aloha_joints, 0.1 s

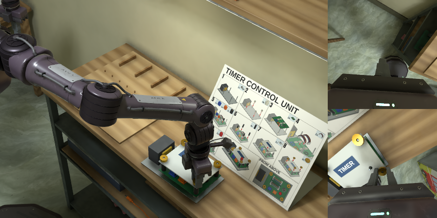R joints 91 106 -115 70 -67 7 102, 206 -708 85, 0 -1 -100, -72 -69 1, 23. L joints 97 38 -114 79 -71 9 132, 554 248 135, 0 0 -100, 0 -100 0, 0. Torso joints 764. Base. Camera -771 -1091 1307, 67 34 -66, 45 -89 0
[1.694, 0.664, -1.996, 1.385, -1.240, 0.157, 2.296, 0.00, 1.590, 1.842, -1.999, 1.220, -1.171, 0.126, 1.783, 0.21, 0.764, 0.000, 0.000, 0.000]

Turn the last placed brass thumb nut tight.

[1.691, 0.662, -1.997, 1.382, -1.237, 0.156, 2.295, 0.00, 1.670, 1.851, -2.046, 1.210, -1.191, 0.104, 2.048, 0.00, 0.765, 0.000, 0.000, 0.000]
